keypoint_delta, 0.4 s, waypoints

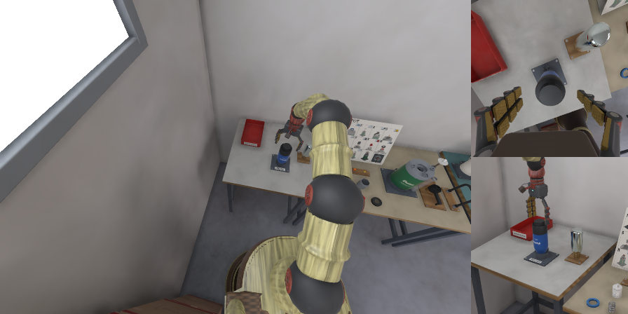R 318 912 688, 0 100 -1, 85 -1 -53, 118. Camera 1903, 0 84 55, 100 0 0

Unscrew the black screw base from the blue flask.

R500540499528499485474500519
